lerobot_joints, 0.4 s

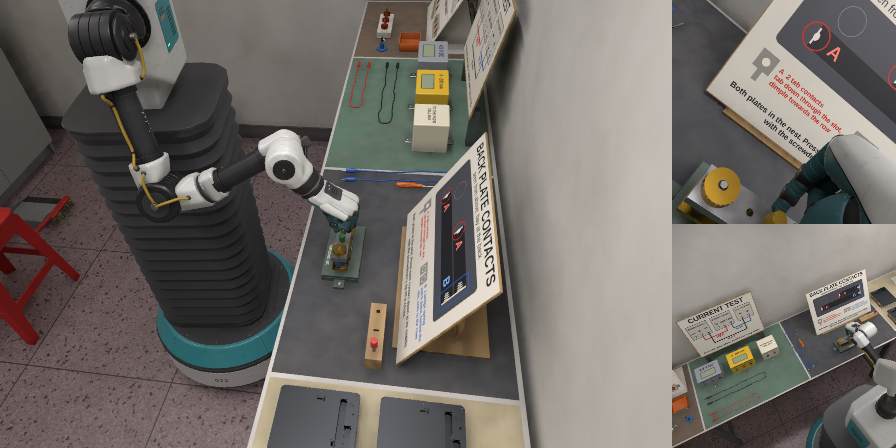R joints 4 18 114 11 -79 13, 458 -314 93, 1 0 -100, 99 -11 1, 2, tips 15 33 124, 16 58 126, 7 44 64, -10 41 58, -22 41 53. Torso joints 394. Base. Camera 505 -1077 877, -6 70 -71, 100 3 -5
{"j1.pos": 4.2, "j2.pos": 17.7, "j3.pos": 113.7, "j4.pos": 11.0, "j5.pos": -79.3, "j6.pos": 12.8, "grip.pos": 3, "thumb_x.pos": 15.2, "thumb_y.pos": 33.3, "thumb_z.pos": 124.5, "index_x.pos": 15.8, "index_y.pos": 57.7, "index_z.pos": 125.7, "middle_x.pos": 6.8, "middle_y.pos": 43.9, "middle_z.pos": 64.4, "ring_x.pos": -10.2, "ring_y.pos": 41.2, "ring_z.pos": 57.6, "little_x.pos": -21.6, "little_y.pos": 40.5, "little_z.pos": 52.5, "t1.pos": 393.8, "forward.pos": 0.0, "left.pos": 0.0, "turn_left.pos": 0.0}

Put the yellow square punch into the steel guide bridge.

{"j1.pos": 3.9, "j2.pos": 17.4, "j3.pos": 112.9, "j4.pos": 10.8, "j5.pos": -78.2, "j6.pos": 12.6, "grip.pos": 0, "thumb_x.pos": 16.0, "thumb_y.pos": 41.4, "thumb_z.pos": 121.9, "index_x.pos": 17.7, "index_y.pos": 50.1, "index_z.pos": 123.2, "middle_x.pos": 6.7, "middle_y.pos": 43.8, "middle_z.pos": 65.1, "ring_x.pos": -10.0, "ring_y.pos": 41.0, "ring_z.pos": 58.1, "little_x.pos": -21.0, "little_y.pos": 40.4, "little_z.pos": 53.0, "t1.pos": 393.8, "forward.pos": -0.1, "left.pos": 0.2, "turn_left.pos": 0.0}
